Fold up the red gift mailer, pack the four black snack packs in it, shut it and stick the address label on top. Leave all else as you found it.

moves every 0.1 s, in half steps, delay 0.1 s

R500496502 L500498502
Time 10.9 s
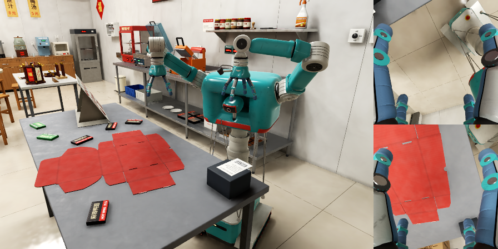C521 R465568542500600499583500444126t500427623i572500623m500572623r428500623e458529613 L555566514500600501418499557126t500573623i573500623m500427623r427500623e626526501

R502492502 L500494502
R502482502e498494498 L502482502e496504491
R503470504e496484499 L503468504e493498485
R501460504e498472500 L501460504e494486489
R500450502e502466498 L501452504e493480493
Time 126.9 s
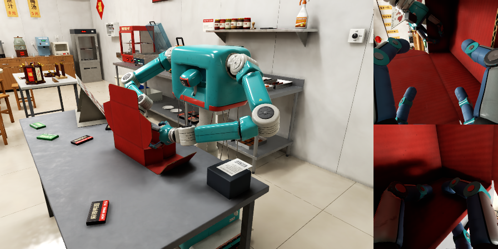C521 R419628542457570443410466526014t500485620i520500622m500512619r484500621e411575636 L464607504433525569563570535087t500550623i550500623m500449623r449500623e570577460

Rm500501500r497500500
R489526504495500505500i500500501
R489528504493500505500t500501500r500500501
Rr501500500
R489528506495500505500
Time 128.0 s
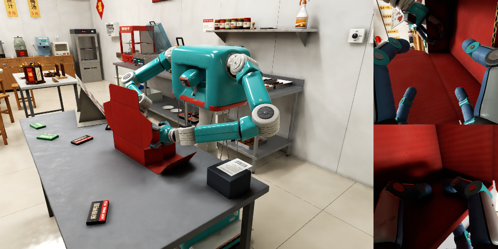C521 R419628541460570441409469526018t500483621i522500623m500514619r481500622e411575637 L464607504433525570563569535088t500551623i550500623m500449623r449500623e570577460

R491530504491500504500m500508503r493500502 Lr496500500
R491532506491500504500t500497501r494500502
R489532506i501500500m500503501
Rr497500501e510520510 Lt500505499
Rt500499500m500501500r499500500 Lr498500499
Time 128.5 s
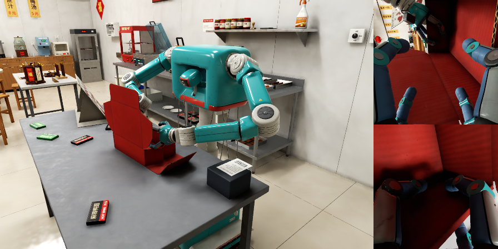C521 R420628541462570439408472526035t500476623i525500623m500524623r474500624e411575638 L464607504433525570563569536089t500552624i550500623m500449623r448500623e570577460

Rr501500499
R489530506r502500499 Lt500505499
R491524506496502509500
R493516507
R497508507496500509500
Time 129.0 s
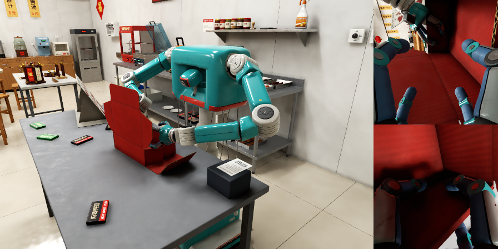C521 R419628541461570440408472527037t500475623i525500623m500525623r474500623e411575637 L464607505433525570563569536088t500551623i550500623m500449623r450500623e570577460

R499502506496500509500
R499502504
hold
R499506504497500505500
hold
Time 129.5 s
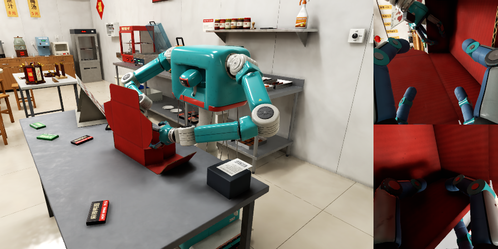C521 R419627541459568439409469527037t500475623i525500623m500525623r474500623e411575638 L464607505433525570563569536088t500551623i550500623m500449623r450500623e570577460

R501506504
R501504504t500495500i505500500m500505500r496500500 L500508500t500498500i496500500m500504500r502500500
R501496506500496502500t500487500i514500500m500514500r487500500 L500484500t500488500i488500500m500512500r512500500
R501484506501494504500t500479500i521500500m500522500r479500500 L504458497e505474487
R504468509505494507500t500476500i524500500m500525500r476500500 L516448487495500497500t500489500i488500500m500512500r512500500e514448477
R513458516514496507500t500483500i518500500 L535462471487500488500t500489500i488500500m500512500r512500500e526430475
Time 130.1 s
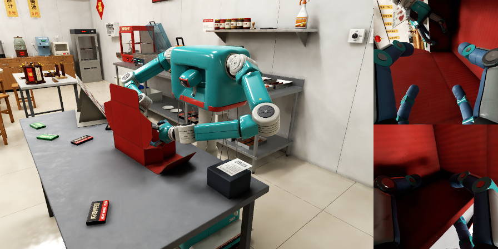C521 R419626542460568439409468525058t500464623i535500623m500535623r465500623e410574639 L464603504433525570563569536072t500543623i542500623m500458623r458500623e570574458

R523450524520498508500 L555484450480498480500t500496500i494500499m500506499r506500499e538414476
R530444529527496511500 L571500435472498473500t500489498i485500496m500516496r515500496e543404481
R531442524531486512500 L576508432471496467500t500498500i499500500m500501500r501500500e545406489
R531448514535470509500 L575510434478490464500t500493498i492500498m500509498r508500498e538414496
R525464495538450505500 L560512443497472456500t500501501i503500502m500497502r497500502e529428500
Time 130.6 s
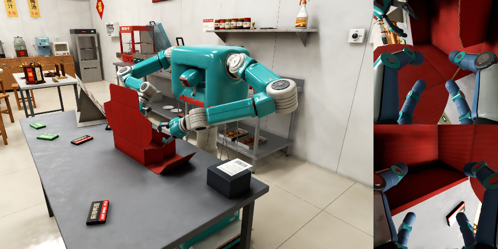C521 R425613548457576451411456511093t500447623i553500623m500553623r447500623e406564632 L479601490440552560576560524044t500530622i528500621m500473621r472500621e580550453

R518478480539430502500 L546512456516452450500t500500501e519444502
R513484471541422500500 L536514466530436445500
R512484469543420500500 L531514471539426441500
R516484468542418498500 L529514472541422441500
R516484466542416498500 L529516472541422441500m500499500
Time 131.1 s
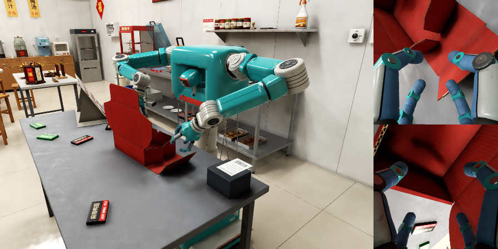C521 R431606543482592464428463441094t500447623i553500623m500553623r447500623e403544623 L492606478448572545574512567047t500531623i530500623m500470623r470500623e585535453

R516488466543418500500 L526518476540424443500
R516492468541420500500 L520522480535432448500
R514510469532436498500 L505530495524454465500
R510534469522456500500 L490540512513476483500t500495500i496500500m500505500r504500500
R505560473512476500500 L484540520505490493500i495500500m500506500r505500500e469522488
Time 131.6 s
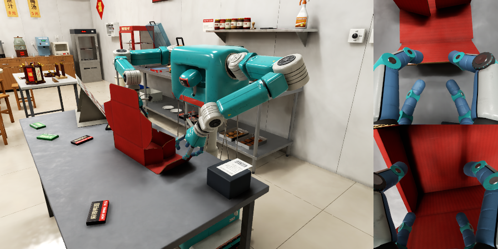C521 R435605534500600495488495401094t500447623i553500623m500553623r447500623e410537604 L497612472459581541515462591048t500531623i530500623m500469623r470500623e583534453

R502574477 L483534518t500495500i495500500r505500500
R501574485 L485526517t500495500i495500500m500506500r505500500
R501566494 L489522515t500495500i495500500m500506500r505500500
R502556498 L492518510t500495500i495500500m500506500r505500500
R502548500 L495512507t500495500i495500500m500506500r505500500
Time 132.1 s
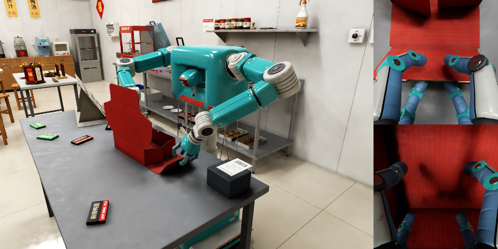C521 R436624529500600501498501400094t500447623i553500623m500553623r447500623e417549595 L493622476460582541509459591033t500523623i524500623m500477624r476500623e576539451

R500538502e509518494 Lt500495500i495500500m500506500r505500500
R502528502 L500498502t500495500i495500500m500506500r505500500
R500522500 Lt500495500i495500500m500506500r505500500
R500520502 Lt500495500i494500500m500506500r505500500
R500514502 Lt500495500i494500500m500506500r505500500
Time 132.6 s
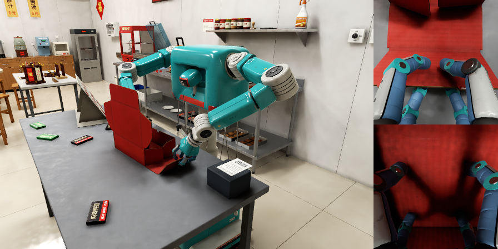C521 R436634529500600500498500400093t500447623i553500623m500553623r447500623e419554594 L492624477459582541509460591017t500516623i517500623m500485624r483500623e575541450

R500514502 Lt500495500i494500500m500507499r506500500
Lt500495500i494500500m500507499r506500500
Rr499500501 Lt500495500i494500500m500507499r506500500
Rm500501501 L498498502498500498500t500499499i494500499m500502499r506500499
L492490510487502484500t500496498i494500497m500507496r505500497
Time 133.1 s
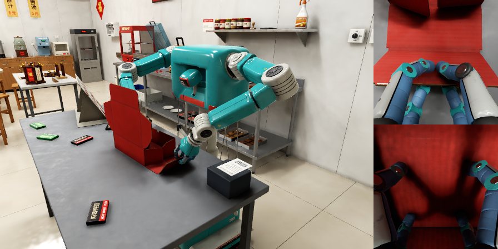C521 R436634529500600499498499400093t500447623i553500623m500553623r447500622e419555594 L492624477459582540509460591006t500509624i510500624m500490625r489500624e575541450

Ri501500501 L481482518474502471500t500490494i486500491m500516490r513500491
Rr499500501 L476482521467500466500t500485491i479500485m500524484r520500486
L478484521464498464500t500484490i478500484m500525483r522500485
Ri501500501 L476482521462498465500i479500485m500524484r521500486
Rr499500501 L474478522465498466500m500523484
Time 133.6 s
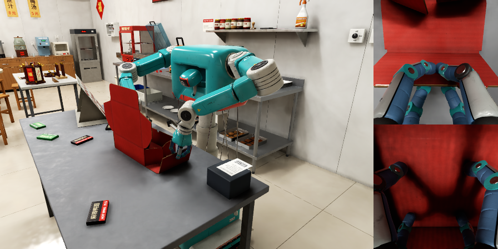C521 R436634529500600499498499400093t500447623i553500623m500553623r447500623e419555595 L489621481482596519503481598002t500507623i508500623m500492623r492500622e559536449

L474476522470498471500
Ri501500501m500502500 L474472522477500476500e410484520
L472468524487500486500
R500516502502498500500 L471466526
Rr498500501 L469468527
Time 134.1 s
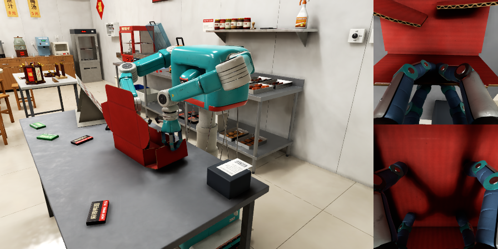C521 R436634529500600499498499400093t500447623i553500623m500553623r447500623e419555595 L483614487506600493501507600002t500508623i508500623m500492623r492500622e536533453

L465466531
L462462536
Rr501500500 L459462539
Ri501500502m500503501 L457464541
Rm500504501r501500499 L455464542
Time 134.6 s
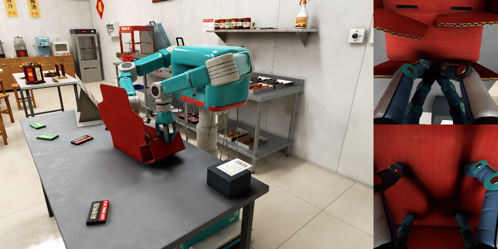C521 R435633528501600498499498400092t500447623i552500622m500552622r445500624e418554596 L478608492509599491500509600004t500509624i510500624m500492624r491500623e527531456

Rm500505501 L454466544
Ri505500502 L453468542
Ri507500503m500506502 L464474532
Ri509500503m500507502
Ri509500503m500508502 L481480518
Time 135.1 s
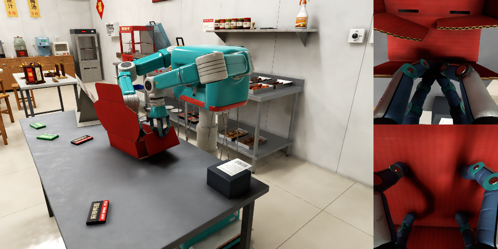C521 R435631528503600496499496400091t500446623i549500622m500551622r446500623e417554597 L471605499509599490500510599004t500510624i510500624m500492624r491500623e520530460

Ri510500503m500509502
Ri512500502 L481478516
Rm500510501 Lt500495494i489500491m500511491r509500492
Ri514500501m500511501 Lt500517499i514500499m500485499r485500500
Ri515500501 Lt500531500i532500500m500467500r468500501
Ri512500500 Lt500531501i535500500m500464500r465500501
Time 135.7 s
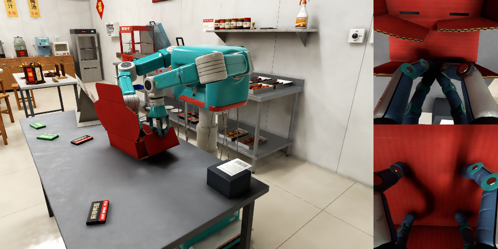C521 R435633528503600497499497400094t500446623i551500624m500554624r446500623e417554596 L470604500507599491501509600008t500511622i510500622m500490622r490500622e519530460

R500496500500500498500t500499500i498500499m500498499r500500501 L505504497498500498500t500521500i526500501m500473501r474500501
R498496502i495500499m500495499r500500501 L503508495498500498500i512500499m500488499r488500499
Ri494500499
hold
Rm500499500
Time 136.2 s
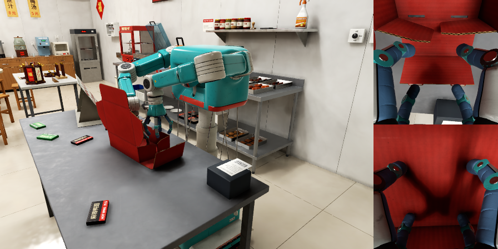C521 R435634529502600497499497400097t500446623i556500623m500556623r446500623e418555596 L469603500507599491501509600073t500543623i543500623m500457623r457500623e519530460

R499496506t500499500i499500500m500499500r503500500 L501500504505500505500t500499500i499500500m500501500r501500500
R495488515502500502500t500505500i491500500m500491500r511500500 L497510507517500515500
R488484521505500503500t500512500i481500499m500481499r520500499 L498518509527500525500
R480488524t500501500i500500499m500500499r498500500 L498520509530500529500
R479496527502500502500i506500500m500506500 L496520511530500529500
